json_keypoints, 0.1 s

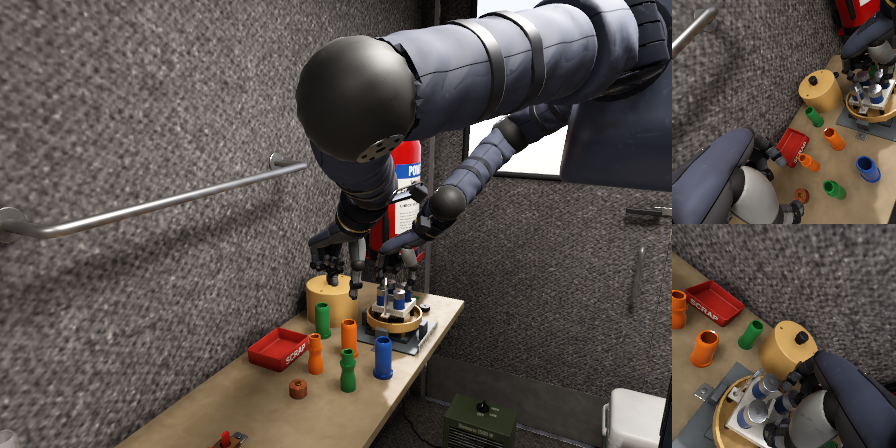R 464 -35 877, 0 3 -100, 99 13 0, 28, tips 15 17 124, 15 76 126, 6 44 74, -10 40 66, -22 39 60. L 423 223 977, 0 0 -100, -92 39 0, 29, tips 15 -17 124, 15 -77 125, 6 -44 74, -10 -40 66, -21 -39 60. Base. Camera -20 852 1305, 57 -78 -27, -81 -58 -2
{"right": {"points": [464.2, -38.8, 997.2, 440.6, -38.5, 877.2, 487.8, -32.3, 877.4], "thumb": [15.2, 17.3, 124.2], "index": [14.9, 76.3, 125.7], "middle": [6.4, 43.7, 74.3], "ring": [-9.7, 40.5, 66.3], "little": [-21.5, 38.6, 60.4]}, "left": {"points": [423.2, 223.3, 1097.1, 400.9, 232.7, 977.1, 445.6, 213.7, 977.1], "thumb": [14.8, -16.6, 124.1], "index": [14.7, -76.8, 125.3], "middle": [6.1, -43.5, 74.2], "ring": [-9.9, -40.1, 66.1], "little": [-21.2, -38.8, 59.8]}, "base": [0.0, 0.0, 0.000]}

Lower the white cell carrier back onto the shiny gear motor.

{"right": {"points": [464.5, -38.8, 1024.9, 440.6, -38.3, 904.9, 488.1, -32.1, 905.0], "thumb": [15.3, 16.9, 124.3], "index": [14.8, 76.2, 125.7], "middle": [5.9, 43.6, 74.3], "ring": [-9.7, 40.6, 65.7], "little": [-21.5, 38.5, 60.2]}, "left": {"points": [423.0, 223.1, 1097.2, 400.7, 232.7, 977.2, 445.6, 213.5, 977.2], "index": [14.6, -76.7, 125.3], "middle": [6.5, -43.2, 74.5], "ring": [-9.9, -40.1, 65.8], "little": [-20.9, -38.8, 59.9]}, "base": [-0.1, 0.0, 0.000]}
